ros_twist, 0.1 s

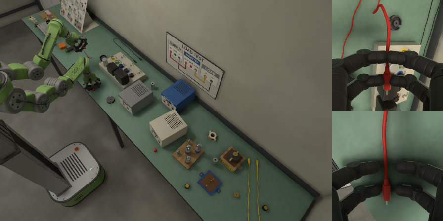R 517 121 -3, 0 -1 -100, 94 -33 0, 18, tips 19 -17 130, 18 17 130, -18 17 130, -18 -17 130. L 606 286 235, 44 7 -89, 89 7 45, 0, tips 19 5 129, 18 -7 129, -18 -10 129, -18 10 129. Base. Camera 212 -1014 1245, 38 41 -83, 74 -68 0

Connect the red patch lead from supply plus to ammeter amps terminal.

right_twist: {linear: {x: 0.000, y: 0.000, z: 0.000}, angular: {x: 0.00, y: 0.00, z: 0.00}}
right_gripper: {position: 0.018}
right_thumb: {thumb_x: 0.000, thumb_y: 0.000, thumb_z: 0.000}
right_index: {index_x: 0.000, index_y: 0.000, index_z: 0.000}
right_middle: {middle_x: 0.000, middle_y: 0.000, middle_z: 0.000}
right_ring: {ring_x: 0.000, ring_y: 0.000, ring_z: 0.000}
left_twist: {linear: {x: 0.000, y: 0.000, z: 0.000}, angular: {x: 0.00, y: 0.00, z: 0.00}}
left_gripper: {position: 0.000}
left_thumb: {thumb_x: 0.000, thumb_y: 0.000, thumb_z: 0.000}
left_index: {index_x: 0.000, index_y: 0.000, index_z: 0.000}
left_middle: {middle_x: 0.000, middle_y: 0.000, middle_z: 0.000}
left_ring: {ring_x: 0.000, ring_y: 0.000, ring_z: 0.000}
cmd_vel: {linear: {x: 0.000, y: 0.000}, angular: {z: 0.00}}
